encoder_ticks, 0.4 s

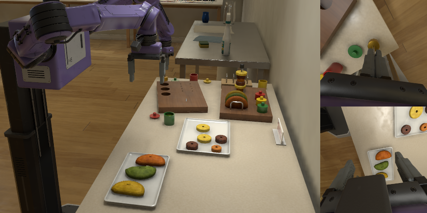R joints 127 45 66 112 -34 -101 2, 446 -153 262, 0 0 -100, 100 0 0, 94. L joints 126 20 -47 90 53 -53 -15, 387 606 77, 0 0 -100, -71 71 0, 5. Torso joints 811. Base. Camera 692 -1301 649, -16 91 -39, 98 17 1
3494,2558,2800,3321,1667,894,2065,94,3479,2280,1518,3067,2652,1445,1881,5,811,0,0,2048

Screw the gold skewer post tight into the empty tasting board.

3493,2559,2800,3321,1666,894,2064,94,3516,2176,1531,3088,2653,1391,2006,0,811,0,0,2048
